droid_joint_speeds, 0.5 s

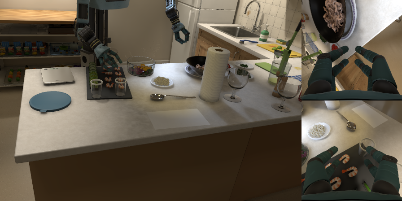R joints 3 7 34 101 44 -75 37, 515 -390 1050, 72 27 -64, 35 -94 1, 64, tips 19 -40 131, 19 41 132, -19 40 131, -19 -39 131. L joints 70 70 -96 118 34 -59 77, 510 308 1073, 57 12 -81, -80 -13 -58, 15, tips 19 16 131, 19 -15 131, -19 -16 131, -19 15 131. Torso joints 913. Base. Camera 1470 -1326 1570, -52 71 -47, 77 63 9

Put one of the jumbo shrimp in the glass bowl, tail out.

[0.64, 0.45, -0.79, -0.82, -0.02, -0.50, -0.71, 0.58, 0.000, 0.014, -0.002, 0.000, -0.017, -0.002, 0.000, -0.019, -0.002, 0.000, 0.019, -0.002, 0.00, 0.01, 0.00, 0.01, 0.00, 0.00, 0.00, 0.87, 0.000, 0.000, 0.000, 0.000, 0.000, 0.000, 0.000, 0.000, 0.000, 0.000, 0.000, 0.000, 0.000, 0.000, 0.000, 0.000]
